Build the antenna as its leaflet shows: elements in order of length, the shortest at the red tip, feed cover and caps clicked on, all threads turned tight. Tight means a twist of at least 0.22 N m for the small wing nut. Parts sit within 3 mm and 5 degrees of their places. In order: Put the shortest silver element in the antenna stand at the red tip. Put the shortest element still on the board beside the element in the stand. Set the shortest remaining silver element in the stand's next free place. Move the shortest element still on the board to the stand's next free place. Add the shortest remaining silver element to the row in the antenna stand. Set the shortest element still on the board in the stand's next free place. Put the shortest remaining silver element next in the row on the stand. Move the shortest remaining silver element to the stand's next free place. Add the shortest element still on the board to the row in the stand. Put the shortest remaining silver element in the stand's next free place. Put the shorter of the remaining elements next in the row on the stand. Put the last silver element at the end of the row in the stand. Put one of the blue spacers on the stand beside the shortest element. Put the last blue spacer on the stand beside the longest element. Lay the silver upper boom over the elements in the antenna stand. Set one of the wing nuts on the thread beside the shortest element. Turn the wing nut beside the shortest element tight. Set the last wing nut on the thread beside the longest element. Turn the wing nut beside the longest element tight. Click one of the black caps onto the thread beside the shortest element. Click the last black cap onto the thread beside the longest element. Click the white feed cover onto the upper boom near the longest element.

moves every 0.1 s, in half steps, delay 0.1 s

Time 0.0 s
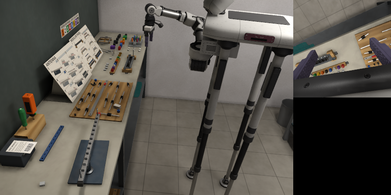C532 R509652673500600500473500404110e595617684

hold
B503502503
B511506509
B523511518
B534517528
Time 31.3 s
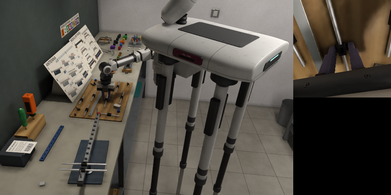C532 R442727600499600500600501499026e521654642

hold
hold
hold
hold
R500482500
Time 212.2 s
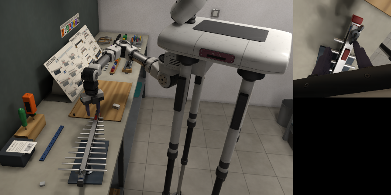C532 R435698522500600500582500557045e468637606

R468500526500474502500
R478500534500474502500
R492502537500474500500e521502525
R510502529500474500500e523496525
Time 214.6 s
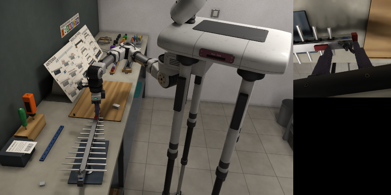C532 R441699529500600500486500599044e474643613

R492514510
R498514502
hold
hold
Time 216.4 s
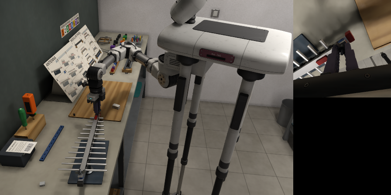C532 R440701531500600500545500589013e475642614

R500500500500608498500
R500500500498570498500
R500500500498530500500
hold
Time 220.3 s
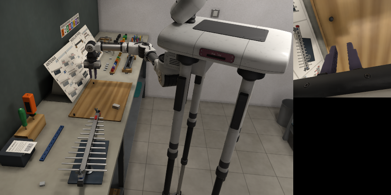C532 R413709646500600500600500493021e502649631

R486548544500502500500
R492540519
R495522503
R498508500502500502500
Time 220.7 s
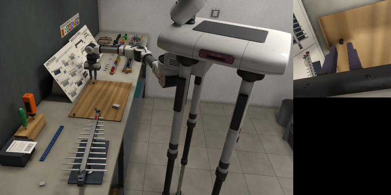C532 R410719656501600499599499490021e496654628

hold
hold
R498514498
R500528498
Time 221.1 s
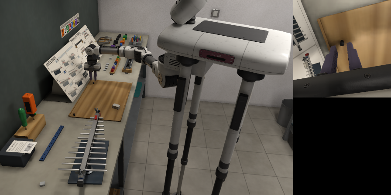C532 R410720656500600500599500490021e496655629

R500534498
R500530500
R498518500
hold
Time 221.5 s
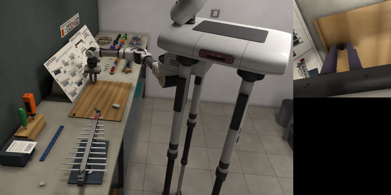C532 R410726656500600500599500490021e496658628

hold
R502500500500500500479
hold
hold
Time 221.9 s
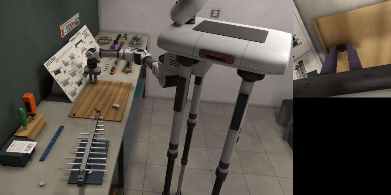C532 R410727656500600500599500490021e496658628

hold
hold
hold
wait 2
R500480500
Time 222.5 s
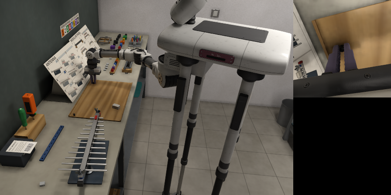C532 R410727656500600500599500490010e496658628

R499460494
R504438472e516462510
R508432446500496500500
R514444419500490500500
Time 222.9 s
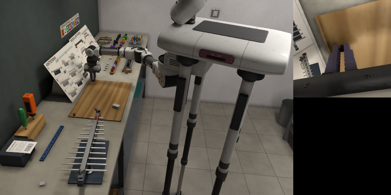C532 R410719654500600500599500490010e497655629

R516464399500484500500
R516476389498480498500
R516478387498476498500
R517480385498474500500e505480503
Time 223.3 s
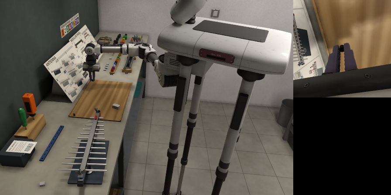C532 R413710635500600501600500500010e503650632

R519480385500474500500e504478501
R518480387500474500500e493482496
R516482387498474500500e483490492
R514478386498474500500e481488492
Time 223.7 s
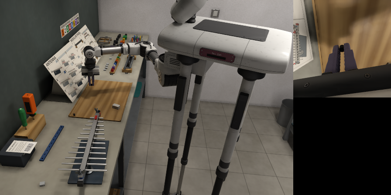C532 R416706611500600501598500519010e504647632

R517478385498474500500e474488488
R518480387498474498500e468486485
R516480387498474498500
R516478387500474500500
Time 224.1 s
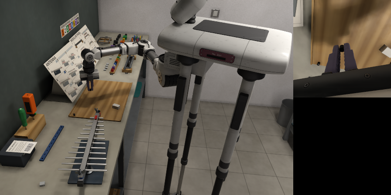C532 R419702587500600500593500537010e499644630

R516480387500474500500
R516480387500474500500e450484469
R516480387498474500500
R518478387498474500500
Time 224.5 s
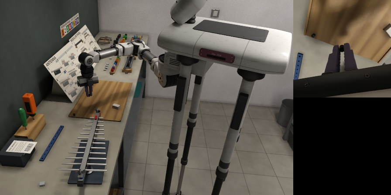C532 R422697564500600501584500554010e489641624

R518478389498474500500
R518480389500474500500e440482446
R516482387500476500500e438478437
R517482385500476500500
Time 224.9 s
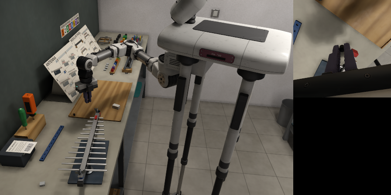C532 R425693540500600500573500568010e476639615

R516482387500474500500
R516484387498474500500
R516488387498474500500e446492419
R518490387500474500500e450488411
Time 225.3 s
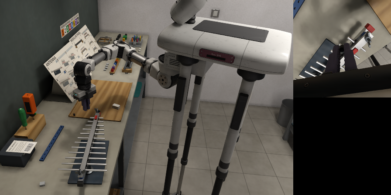C532 R428689516500600500559500581010e463636599

R518490387500474500500e454490408
R517492385500474500500e459494405
R516492387498474500500e464496400
R517494385498474500500e471496398
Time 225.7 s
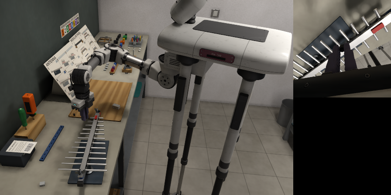C532 R432687493500600501543499590010e453634580

R517496385500474502500
R517498385500474502500
R516500387500476500500
R518502387498476500500e497502391
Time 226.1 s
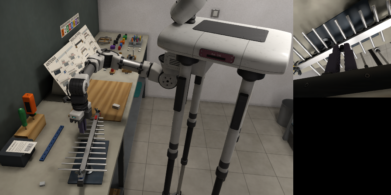C532 R435686469500600501525499597010e447634557

R519500385498474502500e505500393
R517498385498476502500e512502390
R516500387500480500500e520504390
R516502391500486500500e527504393
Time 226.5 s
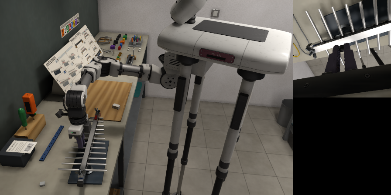C532 R438686445500600500508500600010e448635534

R515502401498490502500
R509512430498496502500
R504520462
R499518485
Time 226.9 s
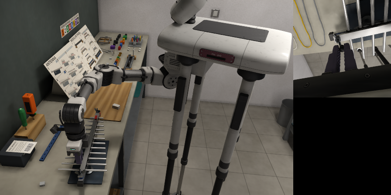C532 R441687425500600500500500600010e453637514

hold
hold
hold
R502504500
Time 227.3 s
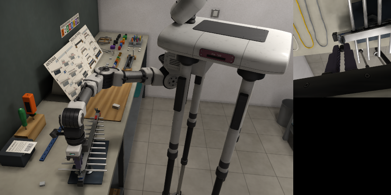C532 R441690423500600500500500600010e453638512

R502510500
R502518500
R500520502
R500520502
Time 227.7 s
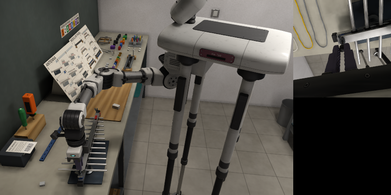C532 R441692423500600500500500600010e453639512

R500518500
hold
hold
hold
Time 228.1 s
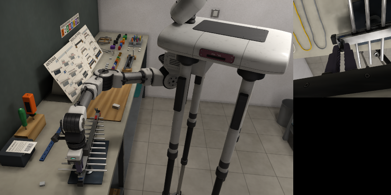C532 R441695423500600500500500600010e453641513

R500500500
hold
R500504500
R500510500
R500514500
R500516500e500500502
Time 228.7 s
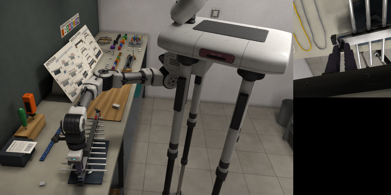C532 R441696423500600500500500600010e453641513

R500520500
R500526500
R500528500
hold
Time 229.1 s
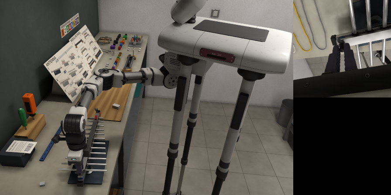C532 R441697423500600499500501600011e453641513

hold
hold
R500516500
R500508500
R500502500
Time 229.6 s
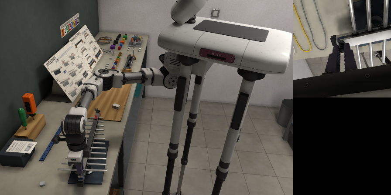C532 R441697423500600499500501600010e453641513

R500496500
hold
hold
R500494500500500500510
R500494500500500500507
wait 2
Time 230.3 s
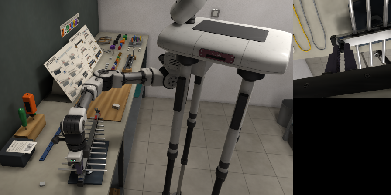C532 R441697423500600500500500600010e453641513

hold
hold
R500492502
R499474504
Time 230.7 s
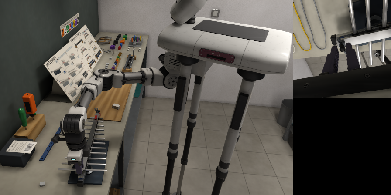C532 R441696423500600500500500600017e453641513

R493462523
R482466555e482476553
R469478585500500500504
R463492603500502500500
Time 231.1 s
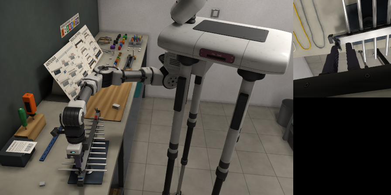C532 R439690428500600500500500600017e451638518

R464502609
R464504609502502500500e484498603
R464504609502502500500e492494605
R464504611e497496600
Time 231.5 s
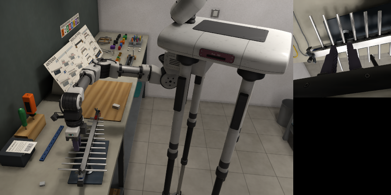C532 R432689450500600500501500600021e447637539

R464504611500504498500e502506603
R462504608e508502596
R462504608
R464502609502502500500
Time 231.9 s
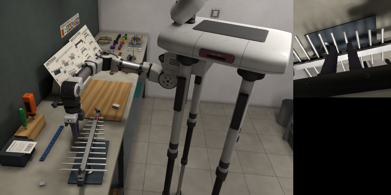C532 R425690473500600500504500600021e447637561

R464502609
R462502608500502500500e528502588
R462504610500504500500e531500583
R464504611e533500575
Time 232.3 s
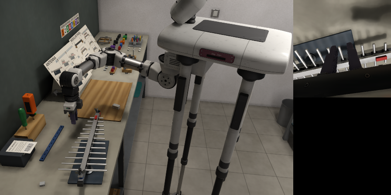C532 R418691496500600500505500600021e452638580

R464502609
R462500608500502500500
R462502608500504500500
R462502608e534502552
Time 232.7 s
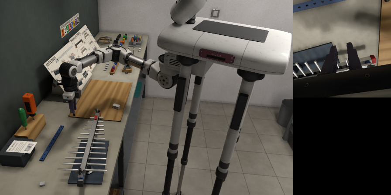C532 R411691519500600500506500600021e460640595

R464510607502502500500e534502548
R465522605502502500500e535510546
R469546596500504500500e528528539
R472568580e524536532
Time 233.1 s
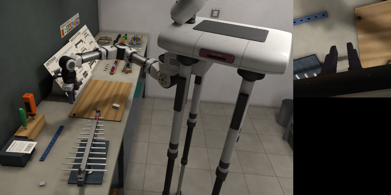C532 R404693542500600500508500600021e467641606

R479588559e514542519
R486596538502502500500
R494586519
R498566508
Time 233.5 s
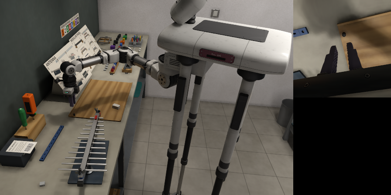C532 R399710555500600500510500599021e471650610

R500538502
R500516500
hold
hold
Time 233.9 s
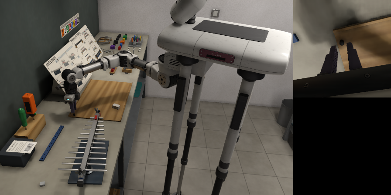C532 R399719556500600500510500599021e471655610

R498512500
R498526500
R500534500e502510500
R500530498
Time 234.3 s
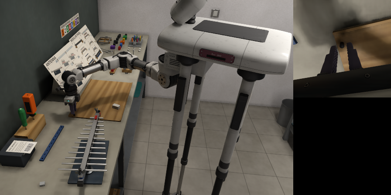C532 R399723556500600500511500599021e471657610

R500518500
R500508498
hold
R500500500498500502479
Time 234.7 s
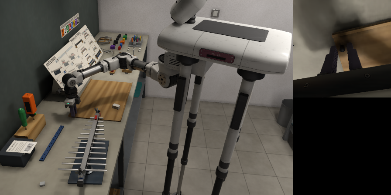C532 R399726556500600500511500599021e471658610

hold
R500500502500500500500
R500500500
hold
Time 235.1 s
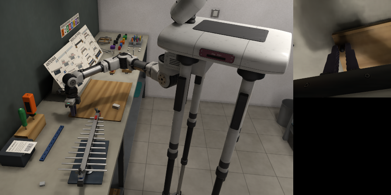C532 R399726556500600500510500599010e471658610

hold
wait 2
R500482500
R502460500
R505432497
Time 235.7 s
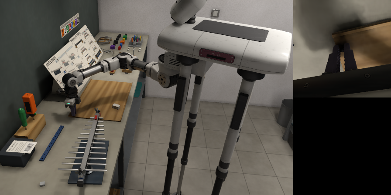C532 R399725556500600500510500599010e471658610

R510414494500498500500e503454507
R519402490500496500500
R532400482500494498500
R549410472500494498500e512450509
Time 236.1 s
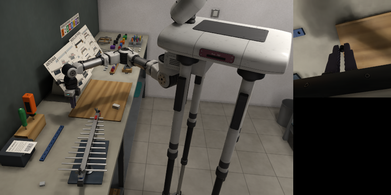C532 R401709555499600500509500600010e472649611

R563424463500494500500
R576440453500494500500
R585456449498494498500e511476506
R590468446498494498500e511476506
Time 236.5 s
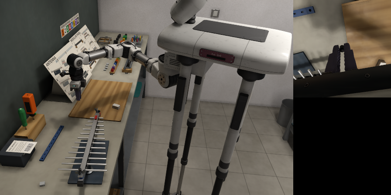C532 R413692547499600500505500600010e475641613

R592476444500494498500
R590486446
R580496452500496500500e498494498
R557510465498498500500e498498498
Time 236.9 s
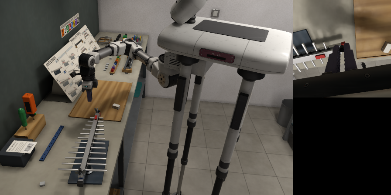C532 R432687536499600501501499600010e476637614

R533520481
R512518492
hold
hold
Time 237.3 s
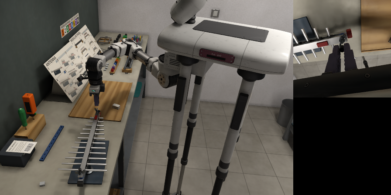C532 R440689531500600500500500600010e476637614

hold
R500506500
R502512500
R502518498
R500520500
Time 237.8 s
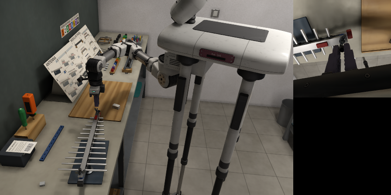C532 R440690531500600500500500600010e476638614

R500520500
R500518500
hold
R500510500500500498500
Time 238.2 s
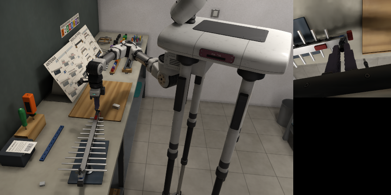C532 R440694531499600500500500600010e475640614

hold
hold
R498504500
R498500500
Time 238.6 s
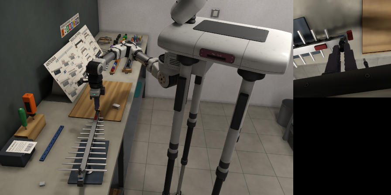C532 R440694531500600500500500600010e475640614

hold
R500500500
R500504500
R500508500
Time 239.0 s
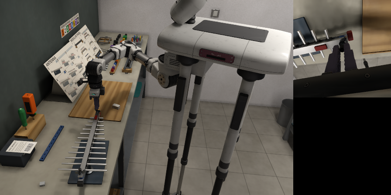C532 R440694531500600500500500600010e475640614

hold
hold
hold
R500506500
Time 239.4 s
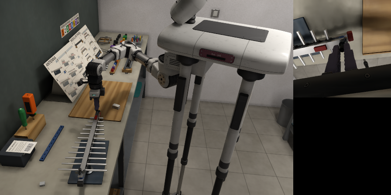C532 R440695531500600500500500600010e475641614

R500514500
R500516500
R500518500
R500524500e500502500
